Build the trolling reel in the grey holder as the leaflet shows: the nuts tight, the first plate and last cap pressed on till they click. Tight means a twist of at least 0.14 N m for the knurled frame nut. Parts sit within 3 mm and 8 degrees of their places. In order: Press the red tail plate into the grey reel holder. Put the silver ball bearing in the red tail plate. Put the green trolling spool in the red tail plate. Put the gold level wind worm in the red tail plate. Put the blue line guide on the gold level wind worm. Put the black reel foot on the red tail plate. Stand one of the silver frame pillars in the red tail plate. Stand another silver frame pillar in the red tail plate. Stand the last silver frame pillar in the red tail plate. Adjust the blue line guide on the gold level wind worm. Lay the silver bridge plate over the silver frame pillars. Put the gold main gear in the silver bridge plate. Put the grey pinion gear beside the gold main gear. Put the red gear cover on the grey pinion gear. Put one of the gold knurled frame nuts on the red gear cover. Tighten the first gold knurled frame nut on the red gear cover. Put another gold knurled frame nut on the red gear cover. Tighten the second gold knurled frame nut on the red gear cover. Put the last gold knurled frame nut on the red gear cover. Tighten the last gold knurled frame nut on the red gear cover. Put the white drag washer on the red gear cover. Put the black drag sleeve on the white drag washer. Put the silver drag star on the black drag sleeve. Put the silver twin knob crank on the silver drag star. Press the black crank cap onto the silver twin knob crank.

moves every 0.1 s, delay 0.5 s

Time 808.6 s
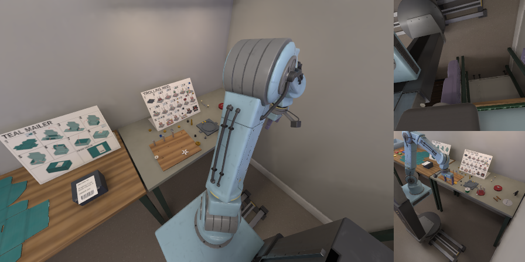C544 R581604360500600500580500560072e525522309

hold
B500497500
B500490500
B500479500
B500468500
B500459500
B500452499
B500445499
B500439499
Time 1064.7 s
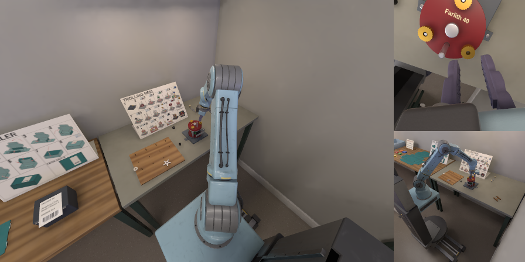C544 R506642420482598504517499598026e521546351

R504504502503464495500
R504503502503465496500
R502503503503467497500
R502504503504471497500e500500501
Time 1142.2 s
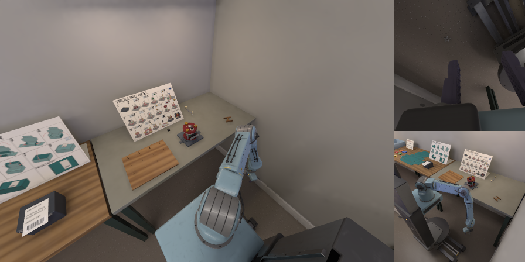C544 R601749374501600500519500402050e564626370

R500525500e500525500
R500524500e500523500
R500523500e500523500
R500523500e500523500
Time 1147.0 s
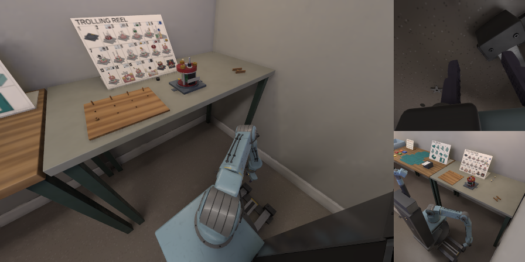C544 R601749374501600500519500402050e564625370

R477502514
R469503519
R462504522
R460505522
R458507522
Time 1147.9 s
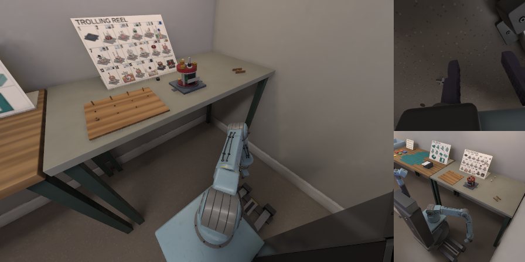C544 R584750385501600500519500402050e548626377

R461519515
R462522513500499499500
R471519509
R479514506500500500500
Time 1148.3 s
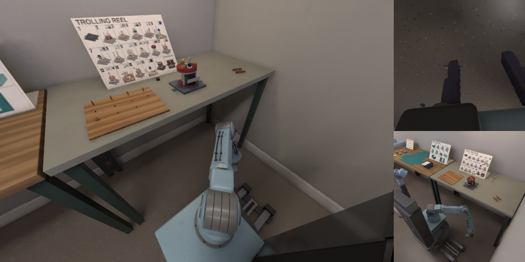C544 R566754394501600500519500402050e532630380

R487509504
R492506502
R496502502
hold
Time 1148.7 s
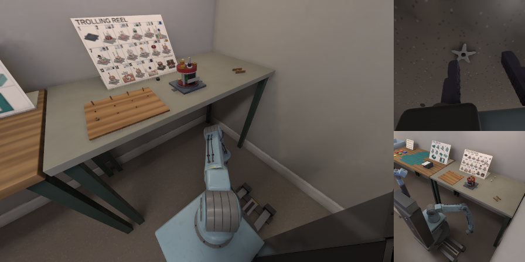C544 R549762400502600500519500402050e518639380

hold
hold
R501506500
R501512500500499500500
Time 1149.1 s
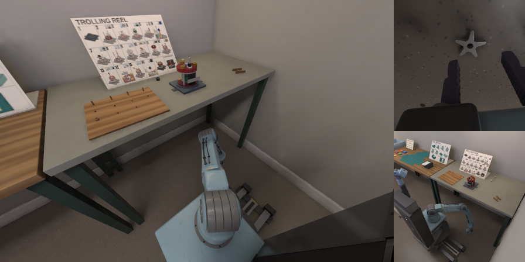C544 R544766402501600500519500402050e515642380

R501516500
R502517501500498500500
R502515500
R501510500
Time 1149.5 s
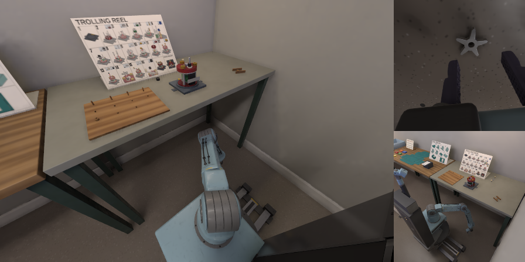C544 R544767402501600500519500402050e515643379

R500504501
hold
hold
hold
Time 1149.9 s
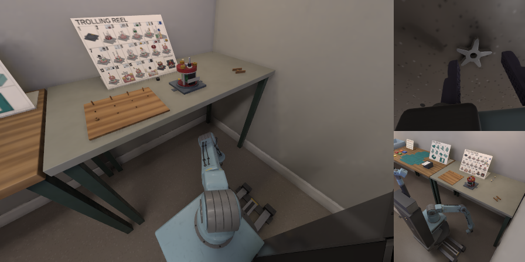C544 R545774402501600500521500402050e515651377

R500503500
R500507500
R500508499
R500507500
R500503500
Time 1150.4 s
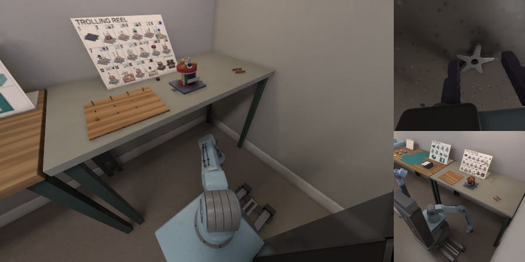C544 R545775403501600500521500402050e515652377

hold
hold
R500501498500501500500
R500501497500501500485
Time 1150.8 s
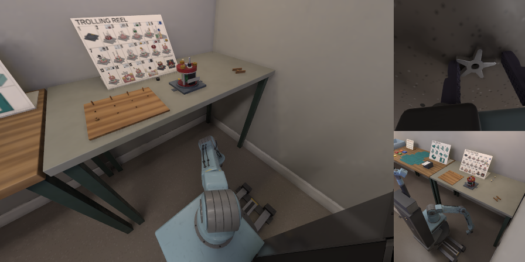C544 R545777403501600500521500402050e515655376

R501501497
hold
hold
R500501499
hold
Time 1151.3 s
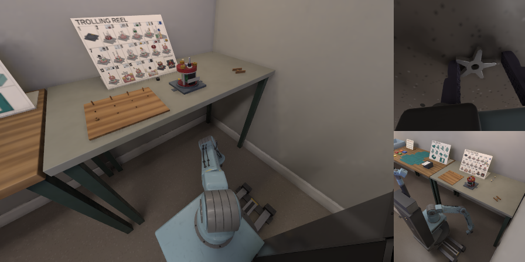C544 R545777402501600500521500402050e516654376

hold
R500501499500500500490
hold
hold
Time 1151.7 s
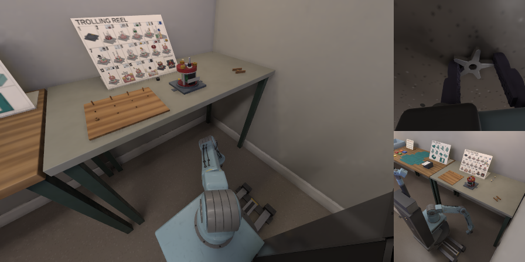C544 R545777402501600500521500402040e516654376

hold
hold
R500498500
R500495500
R500490501
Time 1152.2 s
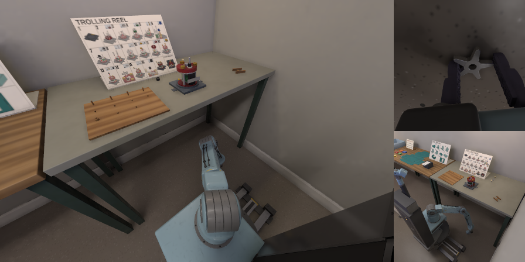C544 R545777402501600500521500402040e516654376

R500487501
R500488500e495488503
R500491500e496492502
R500495500
hold
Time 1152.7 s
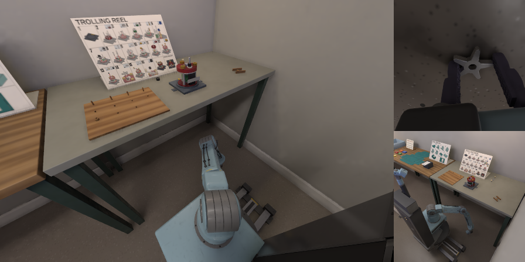C544 R545776401501600500521500402040e516651377

R500500500
hold
R500499500
R502494499
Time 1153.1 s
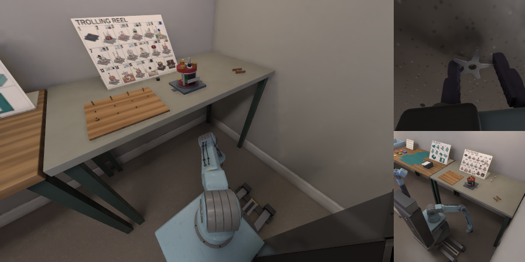C544 R545771402501600500520500402040e515648378

R505488498
R509481496
R513476493
R523473489
R532473485
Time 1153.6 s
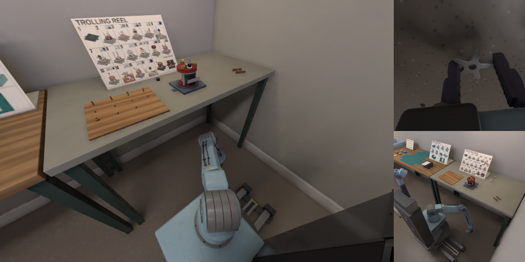C544 R545770401501600500521500402040e516647378

R537477482
R542481480
R543487479
R545490479
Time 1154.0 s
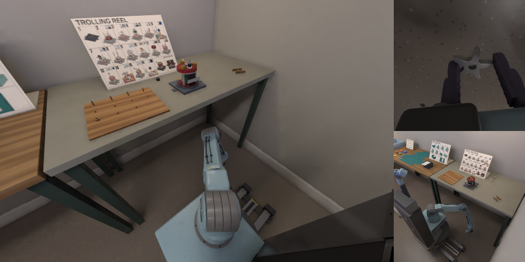C544 R552761398501600500521500402040e522635381

R543493479
R545494480
R545496480
R544497480
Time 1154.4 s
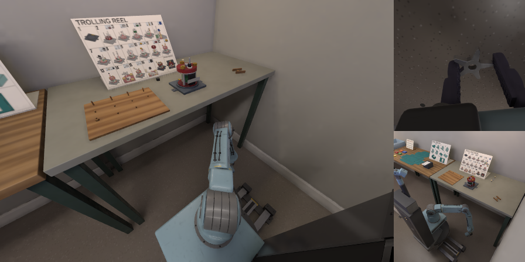C544 R569752389501600500520500402040e540626379

R535498484
R526499489
R517500493
R510500496
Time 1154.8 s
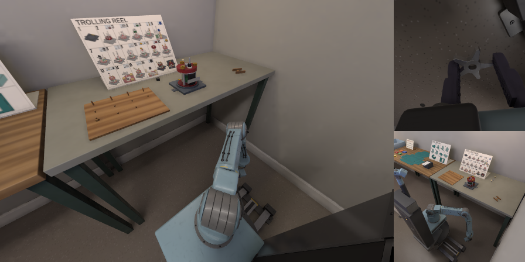C544 R588750380501600500521500402040e556624374

R504500499
hold
hold
hold
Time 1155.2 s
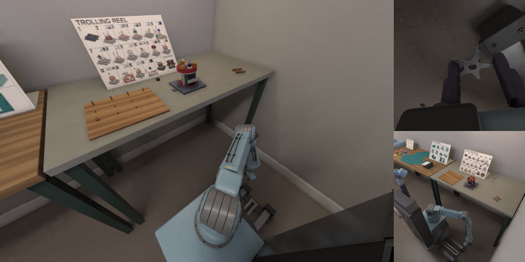C544 R600749374501600500520499402040e564625370

R500499500
R500496500
R500493500e496495502
R500490500e496492502
R500488500e498489501
R500485500e500485500
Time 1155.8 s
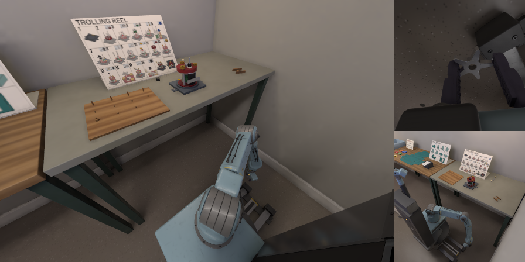C544 R601749374501600500520499402040e565625370

R500481500e500481500
R500478500e500478500
R500475500e500476500
R500474500e499474500
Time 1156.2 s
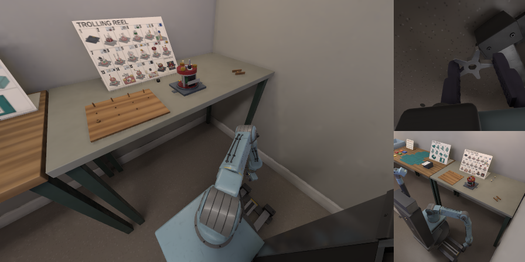C544 R601749374501600500520499402040e564624370

R500475500e499475500
R499477500e500477500
R499477500e500477500
R500479500e500479500
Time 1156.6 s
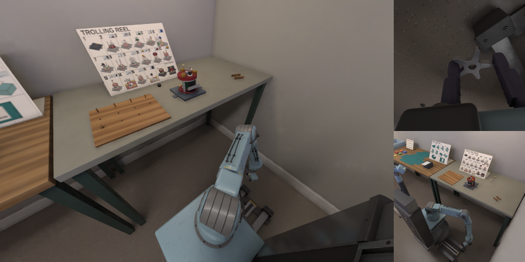C544 R601748374501600500520499402040e564623370

R500481500e500481500
R500480500e500480500
R500479500e500480500
R500479500e500480500
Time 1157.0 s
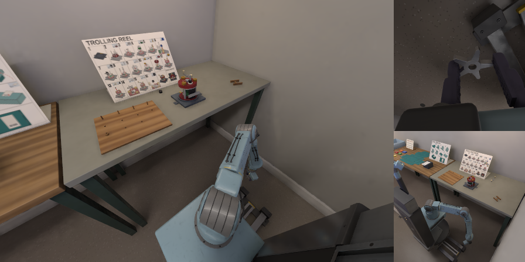C544 R601747374501600500520499402040e564622370

R500478500e500479500
R500477500e500477500
R500477500e500477500
R500478500e500478500
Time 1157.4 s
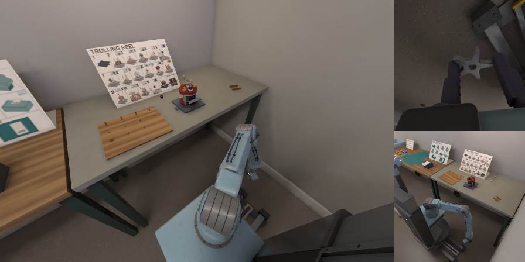C544 R601747374501600500520499402040e564622370

R500479500e500479500
R500481499e500481500
R500480500e500481500
R500478500e500478500
